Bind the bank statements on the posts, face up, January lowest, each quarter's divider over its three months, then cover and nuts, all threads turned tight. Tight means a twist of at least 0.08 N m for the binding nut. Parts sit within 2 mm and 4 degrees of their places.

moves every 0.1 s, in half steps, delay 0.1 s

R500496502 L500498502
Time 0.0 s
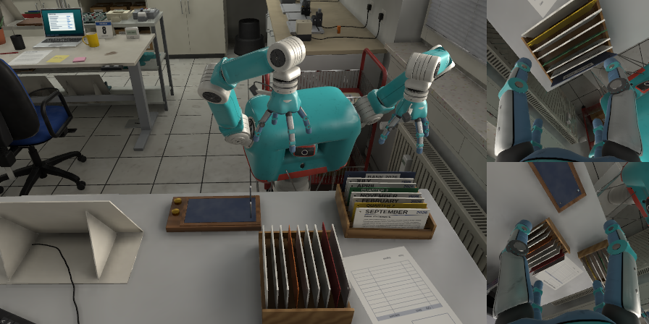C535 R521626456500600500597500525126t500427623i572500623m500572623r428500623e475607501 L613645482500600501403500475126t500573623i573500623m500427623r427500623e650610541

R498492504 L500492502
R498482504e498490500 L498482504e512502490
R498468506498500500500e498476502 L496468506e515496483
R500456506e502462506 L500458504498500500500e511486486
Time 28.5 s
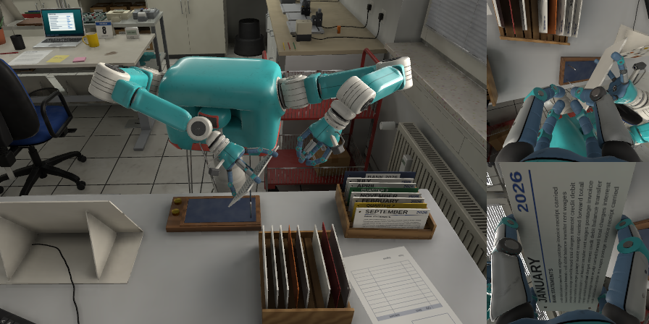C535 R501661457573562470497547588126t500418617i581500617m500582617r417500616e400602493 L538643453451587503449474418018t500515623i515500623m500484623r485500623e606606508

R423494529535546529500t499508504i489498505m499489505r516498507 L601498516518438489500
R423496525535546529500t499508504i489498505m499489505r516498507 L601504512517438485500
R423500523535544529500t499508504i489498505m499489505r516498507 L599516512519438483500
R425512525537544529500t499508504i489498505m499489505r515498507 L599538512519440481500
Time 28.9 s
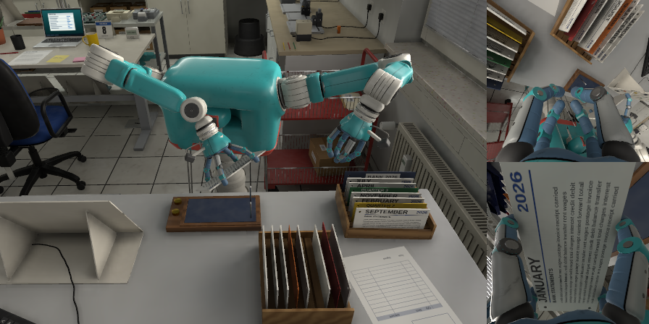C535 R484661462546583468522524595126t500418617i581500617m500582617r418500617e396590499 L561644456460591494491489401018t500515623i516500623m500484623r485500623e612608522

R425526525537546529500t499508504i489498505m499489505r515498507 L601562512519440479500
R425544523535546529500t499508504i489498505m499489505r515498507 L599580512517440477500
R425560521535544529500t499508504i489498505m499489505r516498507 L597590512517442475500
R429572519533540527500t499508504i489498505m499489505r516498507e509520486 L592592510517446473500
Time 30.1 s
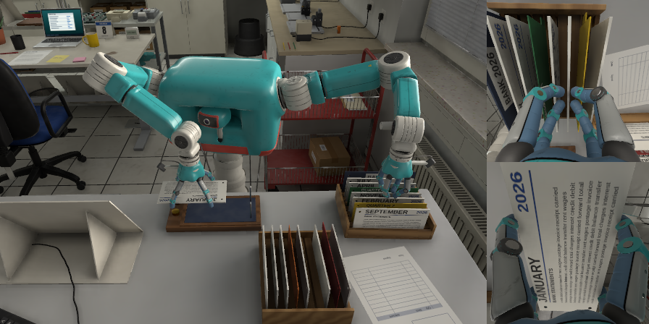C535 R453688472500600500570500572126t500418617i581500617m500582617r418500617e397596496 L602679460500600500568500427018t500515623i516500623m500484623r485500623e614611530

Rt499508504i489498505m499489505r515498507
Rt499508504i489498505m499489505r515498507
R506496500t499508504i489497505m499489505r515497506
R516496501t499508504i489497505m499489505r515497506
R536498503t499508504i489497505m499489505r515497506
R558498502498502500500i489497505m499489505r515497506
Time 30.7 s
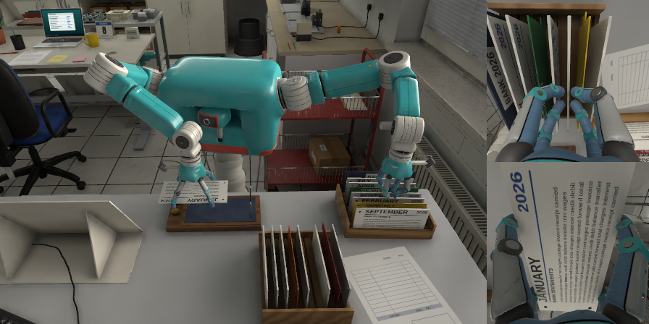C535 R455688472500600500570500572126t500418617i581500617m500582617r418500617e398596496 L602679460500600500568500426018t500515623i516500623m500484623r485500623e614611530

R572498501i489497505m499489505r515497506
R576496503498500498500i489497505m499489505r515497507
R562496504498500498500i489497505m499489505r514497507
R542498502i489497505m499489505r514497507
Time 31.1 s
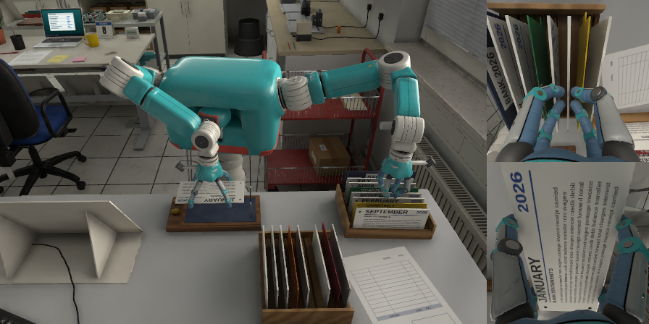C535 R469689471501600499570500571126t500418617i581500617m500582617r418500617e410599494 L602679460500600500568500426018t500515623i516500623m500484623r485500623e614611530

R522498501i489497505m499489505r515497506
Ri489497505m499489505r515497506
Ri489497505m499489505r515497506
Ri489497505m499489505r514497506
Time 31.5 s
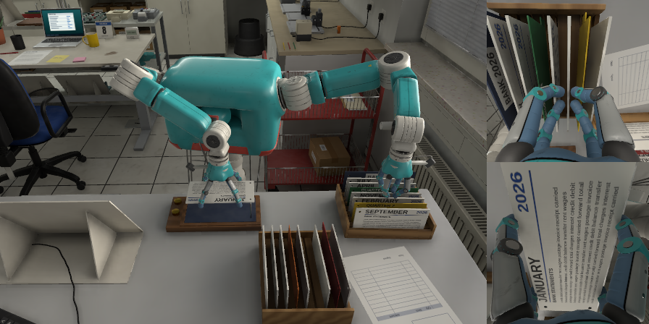C535 R475689471501600498570500571126t500418617i581500617m500582617r418500617e415600494 L602679460500600500568500426018t500515623i516500623m500484623r485500623e614611530

Ri489497505m499489505r514497506
R500500502i489497505m499489505r514497506
R502502502498500500500i489497505m499489505r514497506
R502502502i489497505m499489505r514497506
Ri489497505m499489505r514497506
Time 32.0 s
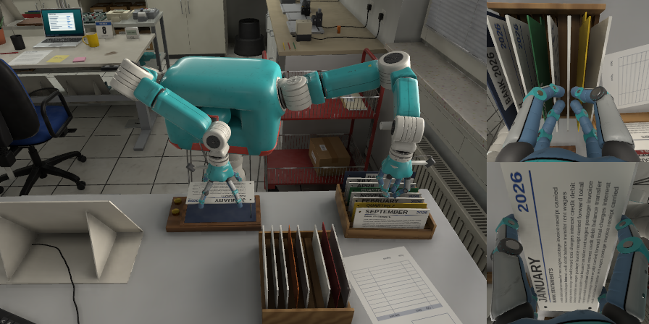C535 R476689471501600498570501571126t500418617i581500617m500582617r418500617e416600494 L602679460500600500568500426018t500515623i516500623m500484623r485500623e614611530

R500500502i489497505m499489505r514497506
R500504502i489497505m499489505r514497506
R500508502i489497505m499489505r514497506
R500508500i489497505m499489505r514497506
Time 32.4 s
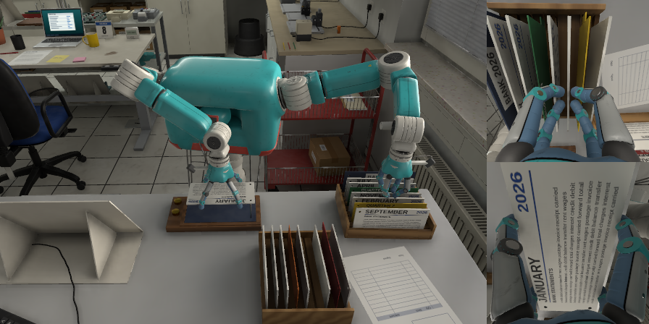C535 R476690472501600498570501571126t500418617i581500617m500582617r417500617e416600494 L602679460500600500568500426018t500515623i516500623m500484623r485500623e614611530

R500508500i489497505m499489505r514497506
R500508502i489497505m499489505r514497506
R500508502i489497505m499489505r514497506
R500508502i489497505m499489505r514497506
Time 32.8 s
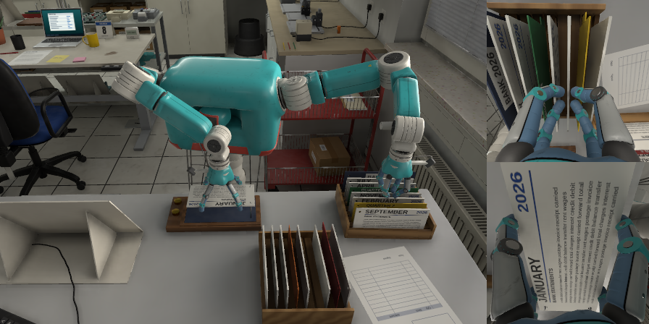C535 R476693471501600498570501571126t500418617i581500617m500582617r417500617e416602494 L602679460500600500568500426018t500515623i516500623m500484623r485500623e614611530

R500508502i489497505m499489505r514497506
R500508502i489497505m499489505r514497506
R500506500i489497505m499489505r514497506
R500506500i489497505m499489505r514497506
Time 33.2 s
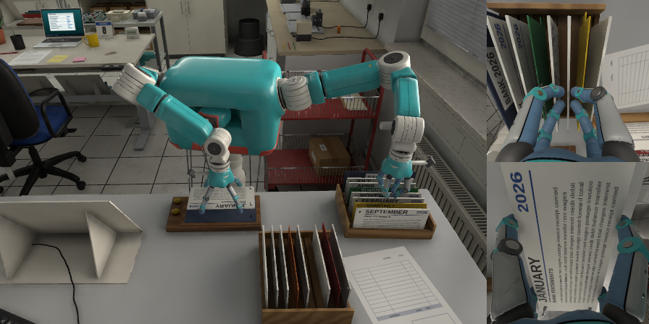C535 R476695472501600498570501571126t500418617i581500617m500582617r417500617e417603493 L602679460500600500568500426018t500515623i516500623m500484623r485500623e614611530

R500508502i489497505m499489505r514497506 L500498502
R500508502i489497505m499489505r514497506 L498502502
R500506500i489497505m499490505r514497506 L498506500500502500500
R500506500i489497505m499490505r514497506 L498508500
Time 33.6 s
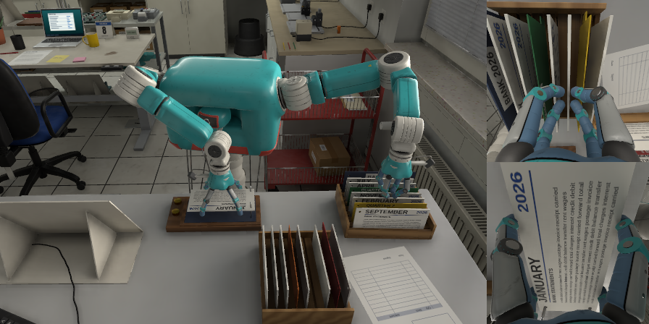C535 R476698472501600498570501571126t500418617i581500617m500582617r417500617e417604493 L602679460500600500568500426018t500515623i516500623m500484623r485500623e614611530

R500506502i489497505m499489505r514497506 L500510500
R502506502i489497505m499489505r514497506 L500510500
R500506502i489497505m499489505r514497506 L500508500
R500508500i489497505m499489505r514497506 L498508502
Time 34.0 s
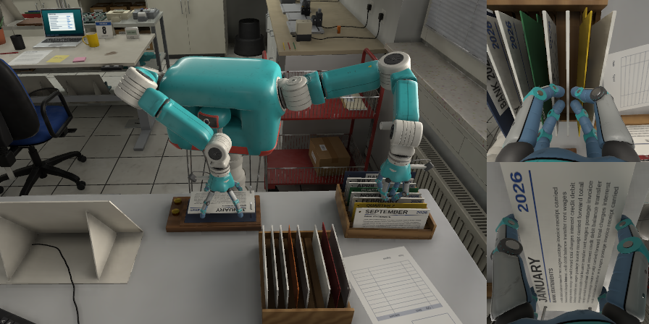C535 R476700472501600498570501571126t500418617i581500617m500582617r417500617e418606492 L602682459500600500567500426018t500515623i516500623m500484623r485500623e614611529

R500508502i489497505m499489505r514497506e498512496 L498508502
R500508502i489497505m499489505r514497506e498516494 L500508500
R500506500i489496505m499490505r514496506e498510496 L500504500
R500506500i489496505m499490505r514496506 L500500502
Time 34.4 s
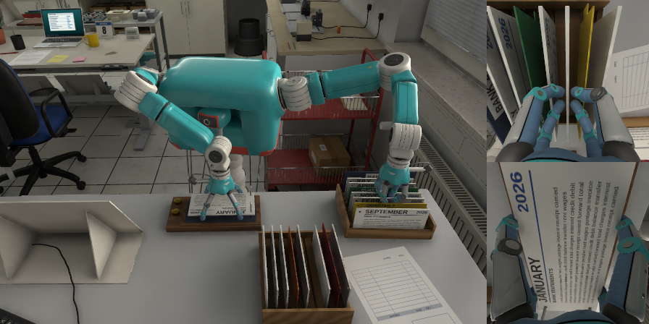C535 R476702472501600498570501571126t500418617i581500617m500582617r417500617e418608492 L602684459500600500567500426018t500515623i516500623m500484623r485500623e614611528

R500508502i489496505m499489505r514496506
R500504502i489496505m499489505r514496506
Ri489496505m499489505r514496506
Ri489496505m499489505r514496506
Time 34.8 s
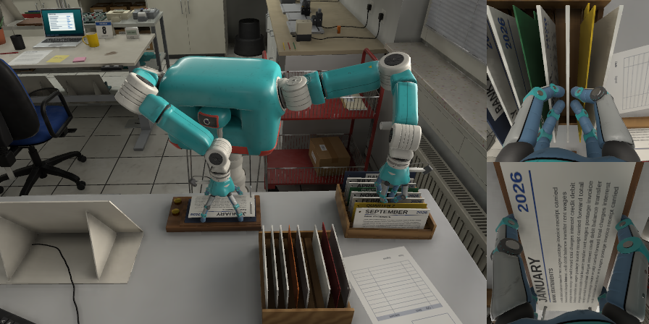C535 R476704472501600498570501571126t500418617i581500617m500582617r417500617e418609491 L602684459500600500567500426018t500515623i516500623m500484623r485500623e614611528

Ri489496505m499490505r514496506
Rt500507503i490497504m499491504r511497505 Lt500498500i498500500m500503500r502500500
Rt500503501i496499502m500496502r505499502 Lt500496500i496500500m500505500r505500500
R500492502t500499500i501500500m500501500r499500500 Lt500496500m500506500
R500490502t500498499i502500499m500502499r499500499 Lt500496500i496500500m500506499r505500500
R500490500t500497498i503500498m500503498r498500498 L500498502t500496500i496500500m500506499r505500500
R500484500t500497497i504500497m500503497r497500497 Lt500496500i495500500m500501499r500500499
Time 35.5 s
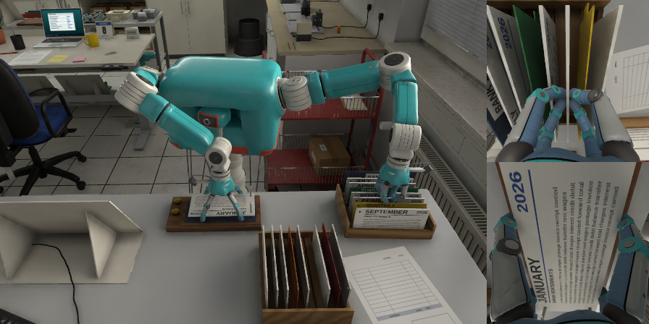C535 R476703472501600498570501571126t500415616i584500616m500584616r415500615e418609491 L602684459500600500567500426009t500511623i512500623m500489624r489500623e614611528

R500474502t500490492i511500493m500510493r489500493 Lt500499500i499500500m500503499r502500499
R502456502m500510493r491500494 L500494502t500496497i494500496m500509495r508500495
R504436502498498498500t500494495r494500496 L500488500t500492495i488500493m500514492r514500493
R506418500496494496500m500503498 L500466500t500490494i486500491m500516490r516500491
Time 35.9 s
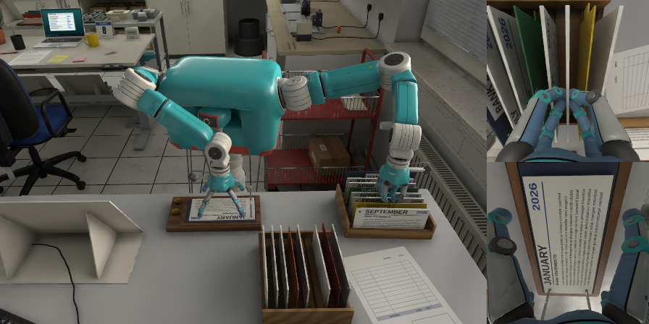C535 R476697472501600498570501571126t500407609i593500611m500592611r407500610e417605492 L602684459500600500567500426007t500510623i511500623m500490624r490500623e614611528

R510406498492488494500 L500444502i487500492m500515491e502504512
R516400495486482491500 L500418504r514500492
R524400493481476487500 L500398502i488500493
R526408491481472485500 L498394502500502500500
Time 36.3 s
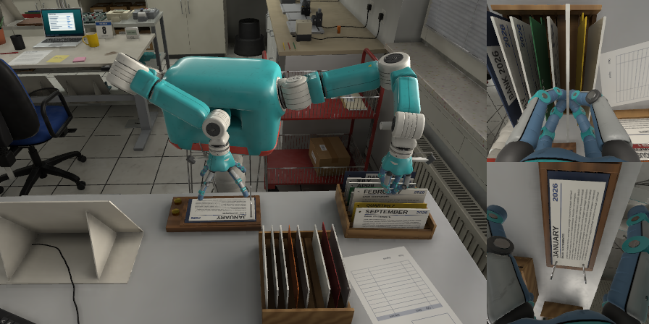C535 R478678470506599491564503577126t500405607i595500609m500595609r407500610e412595496 L602673459500600500567500426004t500509622i509500622m500491623r491500622e615611531

R526420489479470483500 L494398502500504500500
R527440487479472483500 L480418501502512504500
R527462487479472483500 L460442498502524508500
R527482487477470483500 L436468495500540512500
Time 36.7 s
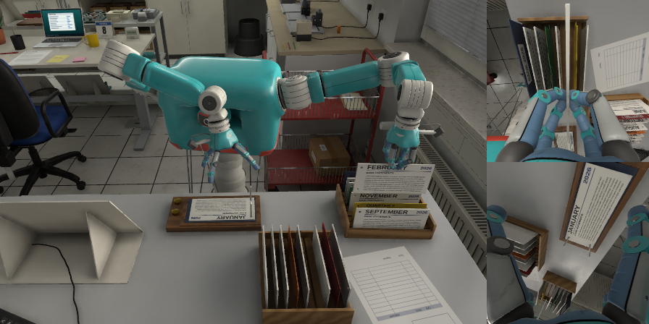C535 R484661467521595478547509588126t500405607i595500609m500595609r407500610e407588500 L600652459499600500564501423004t500509622i509500622m500491623r491500622e614610530

R525494487477470483500 L416486491501552514500
R525496487479472483500 L404494490499560516500
R527498487479472483500 L398498490497562520500
R528500489479472483500 L398498492495562520500
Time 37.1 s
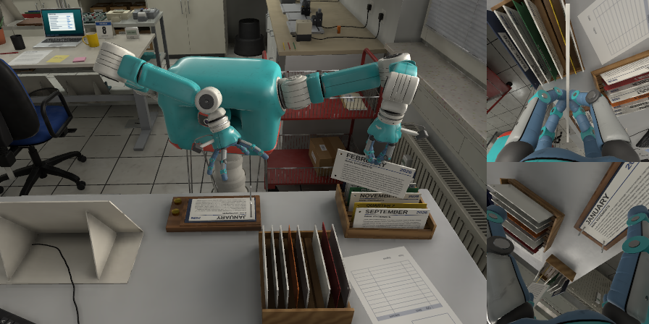C535 R491658464539587470528520594126t500405607i595500609m500595609r407500610e404590499 L582648458489599503531506405004t500509622i509500622m500491623r491500622e612609523

R526500489477470483500 L398498492493562520500
R525500487477470483500 L396496490491562522500
R525500485479472483500 L396498490489562522500e480488457
R527500485479472483500 L398498490485560523500
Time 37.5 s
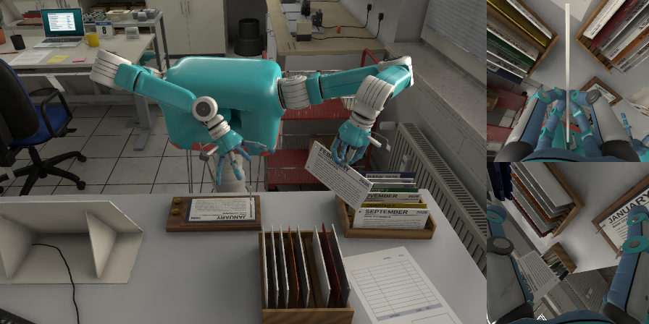C535 R497658461557575467510534594126t500405607i595500609m500595609r407500610e401594496 L559648456475597507483503402004t500509622i509500622m500491623r491500622e609608514

R527498487477472483500e495530486 L398496492483558525500
R527498487477472483500e495532486 L398498492483558525500
R527500487479470483500e497534486 L400496492481558525500
R525498487481472485500 L410496492481552523500
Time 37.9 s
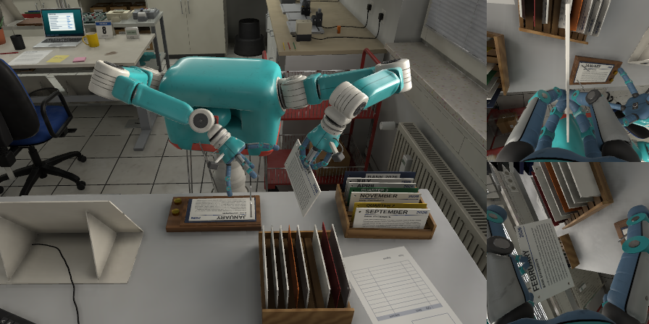C535 R504658458572562469495549587126t500405607i595500609m500595609r407500610e399601493 L536648454462592510442485420004t500509622i509500622m500491623r491500623e603606503

R522498489483476487500 L424498493481542519500
R516498493488484488500 L448498496487528515500
R510498496492490492500 L468496499492516508500
L486496503496508504500
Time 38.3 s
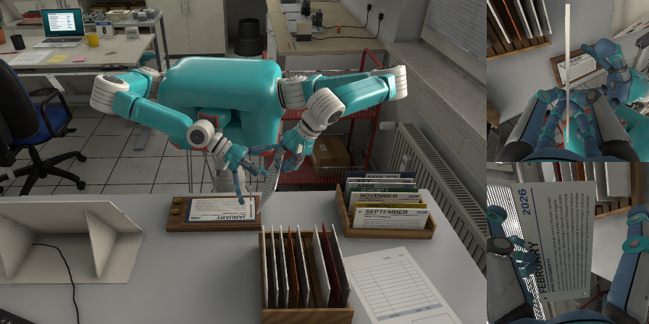C535 R508659455583551476486560579126t500405607i595500609m500595609r407500610e399610490 L518648453453587513423467445004t500509622i509500622m500491623r491500623e598607494

R502498502498498500500 L496498502498502502500
hold
hold
R516508497500498494500t500503503i498500501m500497502r503500502
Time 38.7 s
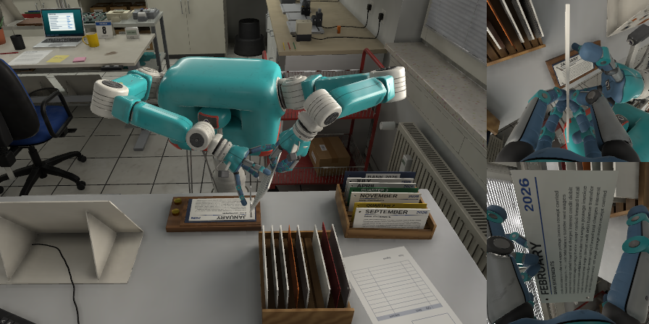C535 R509658455584549477485562577126t500405607i595500609m500595609r407500610e398612489 L517648453452587513422465448004t500509622i509500622m500491623r491500623e597607493

R528516495498498490500t500512510i489500508m500489508r511500508 Lm499514492
R520512497t500512510i488500509m500488509r512500509
R508500500498500498500t500513509i489500507m500489507r510500507
Rt500498499i492500505m500491506r501500500
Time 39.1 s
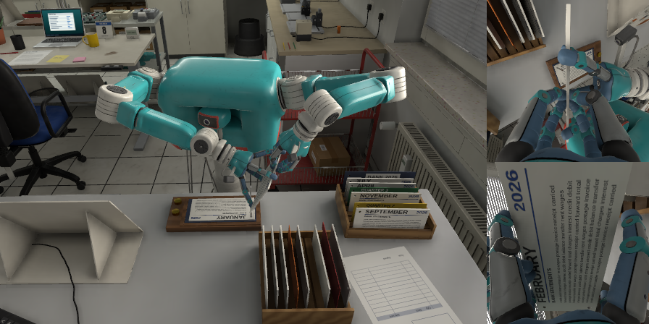C535 R513661454586545477487563576126t500412613i590500613m500590613r412500614e401616488 L517648453452587513422465448004t500509622i509500622m500491623r491500623e597607493

Rt500503501m500494503r507500503
Rt500507504i490500505m500489505r514500507 L500494502
Rt500514507i486500506m500486506r520500509
Rt500513506i485500506m500484506r521500509
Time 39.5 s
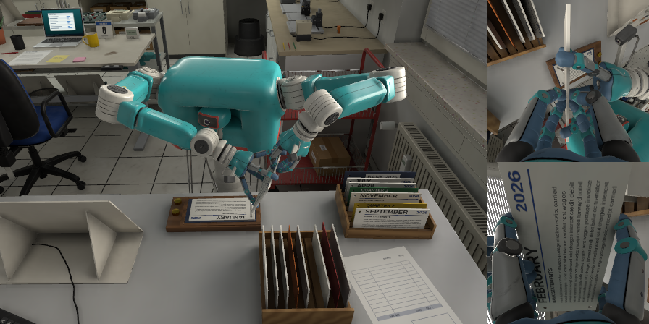C535 R513661454587544477488564576126t500416616i582500618m500582617r416500616e401616488 L517648453452587513422465448004t500509622i509500622m500491623r491500623e597607493

Lm499514492
Lm499514492
Ri486499506m499486506r519499508 Lm499514492
Lt500493496i491500495m499511495r510500495
L500492502t500498498i497500498m500504498r504500498
L502490502t500501500i501500500m500499500r499500500
Ri487499505m499486506r520499508 L504490502t500502500i502500500m500498500r498500500
Ri487499505m499486506r520499508 L504488502t500503500i502500499m500497499r497500499
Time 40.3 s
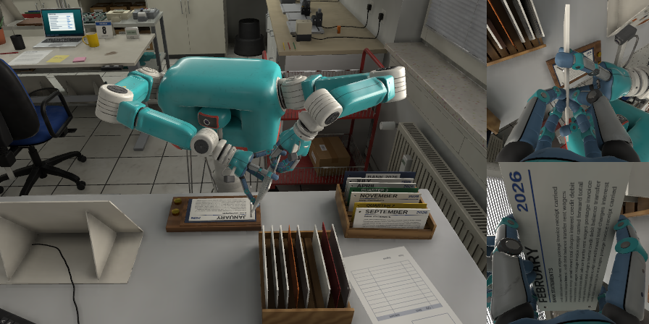C535 R513660453587544477488564576126t500417617i581500618m500581617r417500617e401616488 L517648453452587513422465448008t500510622i511500623m500489624r490500623e597607493

Rt499511505i487499505m499486506r520499508 L508482500t500504500i502500499m500498499r496500500
R500498502t499511505i487499506m499485506r519499508 L512476498500498500500t500503500i502500499r497500500
R496496504504504504500t499511505i487499506m498485506r519499508 L512478494500488502500i501500500m500498499r497500500
R488496508508510508500t499510505i486499506m498485507r519499508e502466508 L506484492500476504500t500501500i501500501m500498500r498500500
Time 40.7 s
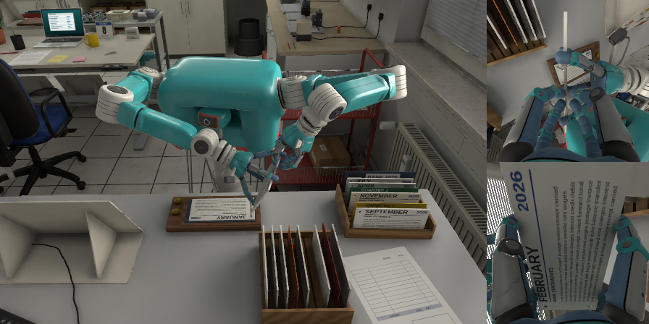C535 R513661453586545477488564576126t500418617i581500618m500582617r418500617e401616488 L519644452452587513423464448014t500514622i513500622m500487623r487500623e597606494

R477494515517522513500t499510505i486499506m498485507r519499508e492468508 L501490486500462506500i501500501
R467492519523532517500t499510505i486499506m498485507r519499508 L497496480502450508500t500501501i501500501
R459492522529538523500t499510505i486499507m498484507r519499508 L493498476502442510500t500501501r499500501
R455494526533542527500i486499506m498484506r519499507 L493498476502438510500
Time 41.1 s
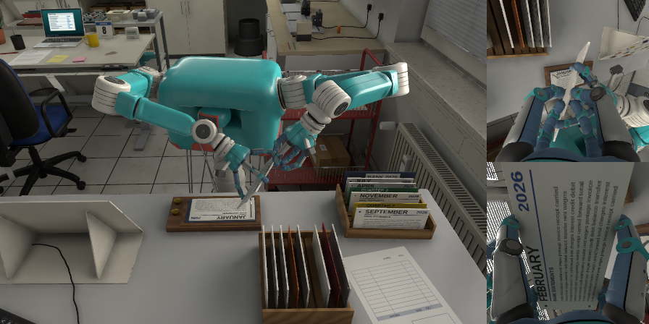C535 R508661456578555471494553585126t500418617i582500617m500582617r418500618e400610490 L519643448446584500441462429016t500515623i515500623m500485623r485500623e600606498

R453494528535544529500i486499506m499484506r518499507 L493496476504436510500
R451496526537546529500i485499506m499484506r518499507 L493498474506436510500
R453498526537546529500t499510504i486499506m499485507r518499507 L493498472508436510500e496486502
R455502526535544529500t499510504i486499506m499485507r518499507 L491496474508436510500
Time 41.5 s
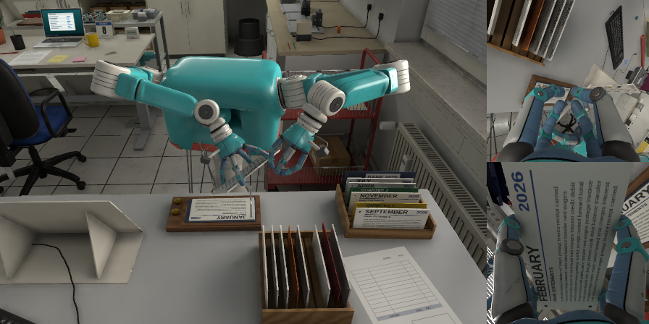C535 R496661462550580467520526594126t500418618i582500618m500582617r418500618e401599494 L517643441447581474490463408017t500515623i515500623m500485623r484500624e601605500

R453516526535542529500t499510504i486499506m499484507r518498507 L491496476508436512500
R453534524535544529500t499510505i486499506m499484507r518499507 L491498474510436512500
R455554522535544529500t499510505i486499506m499484507r518499507 L491498472512438512500
R455566522535542529500t499510505i486499506m499484507r518499507 L491496472514436509500
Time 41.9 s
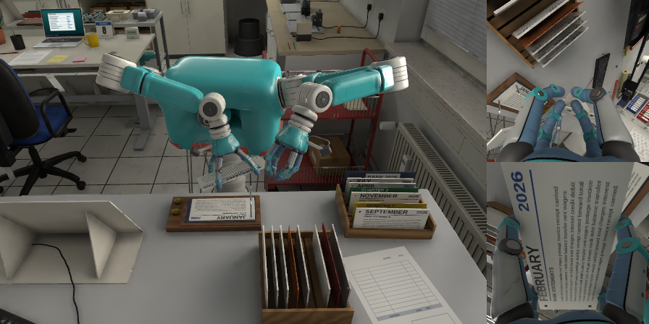C535 R485667467522595480548508588126t500418617i582500618m500582617r419500618e405596495 L515643434458580457536471411017t500515623i515500623m500485623r484500624e599602498

R459572520531538525500i486499506m499484507r518499507 L491496472514436509500
R467570515523530519500i486499506m499484507r518499507 L491496472514438511500e459478470
R478558511514520511500i486499506m499484507r518499507e516526491 L491498472516438511500
R490542506508510506500i486499506m499484507r518499507 L491496472518438511500
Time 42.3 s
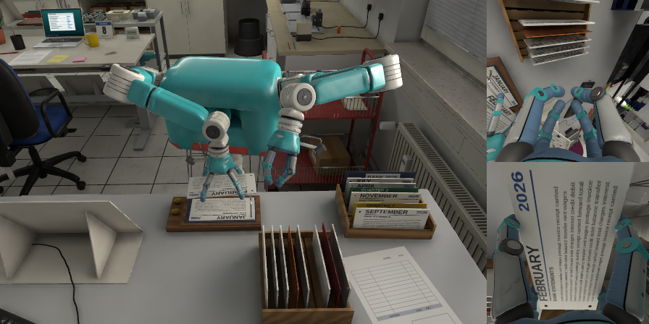C535 R476684472503600498568500573126t500418618i582500618m500582617r419500618e410602493 L513643428474583450575484436017t500515623i515500623m500485623r484500624e591598492

R496522502502504504500i486499506m499484507r518499507 L491494472518438511500
R500508502i486499506m499484507r518498507 L491496472520438511500
R500500502500500500500i486499506m499484507r518498507 L491498472520440511500
Ri486499506m499484507r518498507 L491504472522440509500
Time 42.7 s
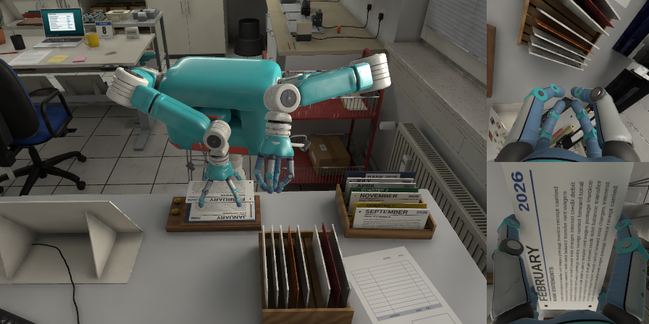C535 R475688472500600500570500571126t500418618i582500618m500582617r419500618e412605492 L512643421490589455597498476017t500515623i515500623m500485623r484500624e580595484

Ri486499506m499484507r518498507 L491522472524440509500
Ri486499506m499484507r518498507 L491542470524442511500e447514464
Ri486498506m499484507r518498507 L493566470524442511500e446524462
Ri486498506m499484507r518498507 L493584470526444511500
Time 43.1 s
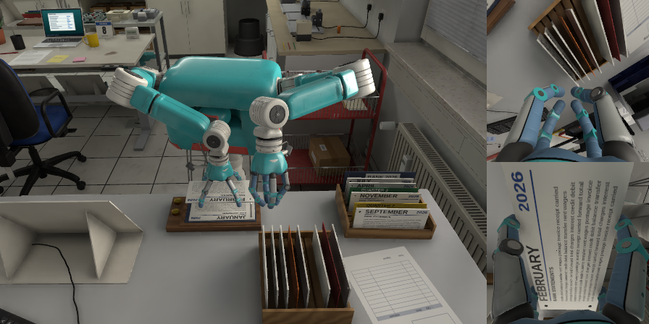C535 R475688472501600500570499571126t500418618i582500618m500582617r419500618e412605492 L510650415501596471598505521017t500515623i515500623m500485623r484500624e567596477

Ri486498506m499484507r518498507 L491594470526444511500
Ri486498506m499484507r518498507 L493594470526446511500e435532469
Ri486498506m499484507r518498507 L495578476522456509500e429510479
Ri486498506m499483507r518498507 L495552480516466507500e441514484
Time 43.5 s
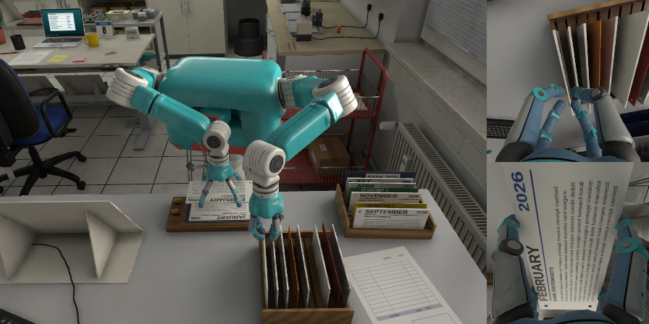C535 R475689472500600500570499571126t500418618i582500618m500582617r419500618e412605492 L508671408502600493580503560017t500515623i515500623m500485623r484500624e554605469

Ri486498506m499483507r518498507 L498534488510480504500e466518491
Ri486498506m499483507r518498507 L500520496506490502500e482512495
Ri486498506m499484507r518498507
R500496502i486498506m499484507r518498507 L500496502
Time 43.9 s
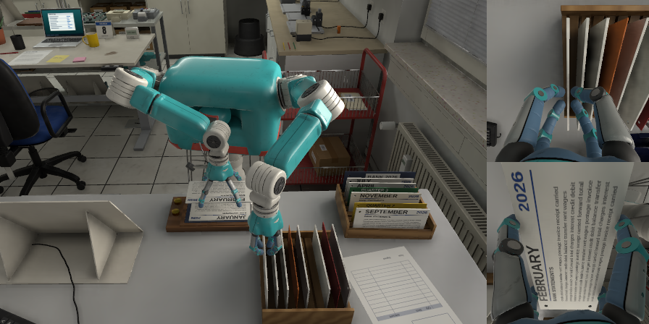C535 R475688472501600500570499571126t500418618i582500618m500582617r419500618e412605492 L507679406500600500571500571017t500515623i515500623m500485623r484500624e545607466

Ri486498506m499483507r518498507
Ri486498506m499483507r518498507
Ri486498506m499483507r518498507
Ri486498506m499483507r518498507
Ri486498506m499483507r518498507
R502500500498500500500i486498506m499483507r518498507
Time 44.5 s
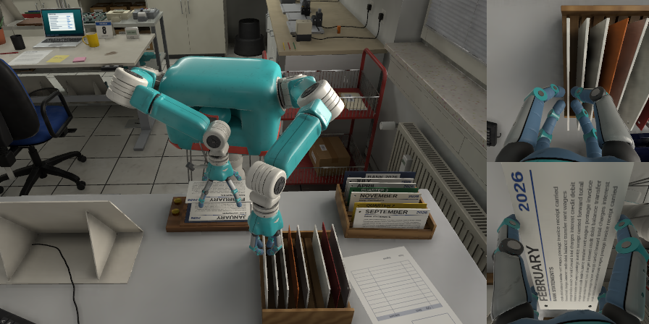C535 R475688472501600500570499571126t500418618i582500618m500582617r419500618e412605492 L508678406500600500571500571017t500515623i515500623m500485623r484500624e545607466

R504502498498500498500i486498506m499483507r518498507
Ri486498506m499483507r518498507
Ri486498506m499483507r518498507
R500500502i486498506m499483507r518498507
R500506502i486498506m499483507r518498507
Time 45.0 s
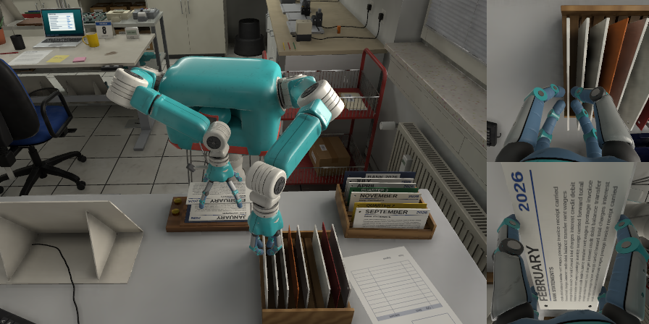C535 R476689471501600500570499571126t500418618i582500618m500582617r419500618e412606492 L508678406500600500571500571017t500515623i515500623m500485623r484500624e545607466

R500510502i486498506m499483507r518498507
R500508502i486498506m499483507r518498507
R500508502i486498506m499483507r518498507
R500508502i486498506m499483507r518498507
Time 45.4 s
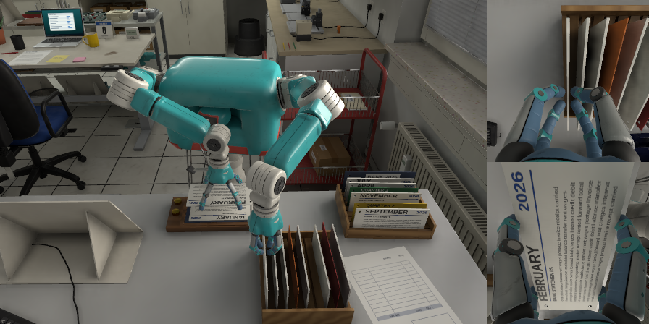C535 R476691471501600499570499571126t500418618i582500618m500582617r419500618e412607491 L508678406500600500571500571017t500515623i515500623m500485623r484500624e545607466

R500508502i486498506m499483507r518498507
R500508502i486498506m499483507r518498507
R500508502i486498506m499483507r518498507
R500508502i486498506m499483507r518498507
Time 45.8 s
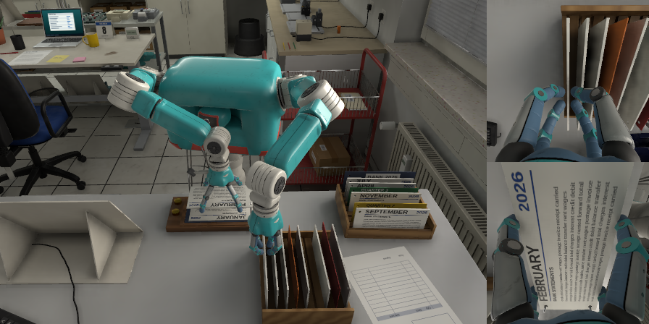C535 R476694472501600500570499571126t500418618i582500618m500582617r418500618e413608491 L508678406500600500571500571017t500515623i515500623m500485623r484500624e545607466

R500508502i486498506m499483507r518498507
R500508500i486498506m499483507r518498507
R500508500i486498506m499483507r518498507 L500500500
R500508502i486498506m499483507r518498507 L500504500
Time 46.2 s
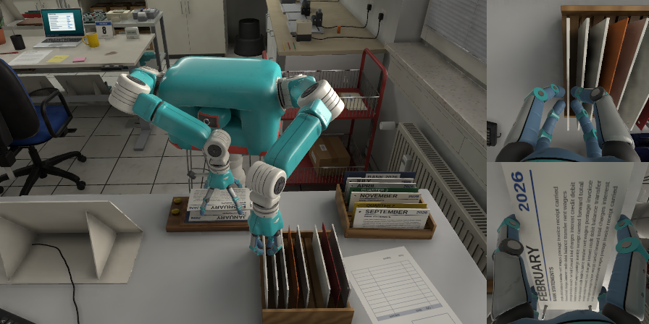C535 R476696472501600500570499571126t500418618i582500618m500582617r418500618e413610490 L508678406500600500571500571017t500515623i515500623m500485623r484500624e545607466

R500506502i486498506m499483507r518498507 L500506500
R500506502i486498506m499483507r518498507 L502508500
R500506502i486498506m499483507r518498507 L502508500
R500506502i486498506m499483507r518498507 L500508500
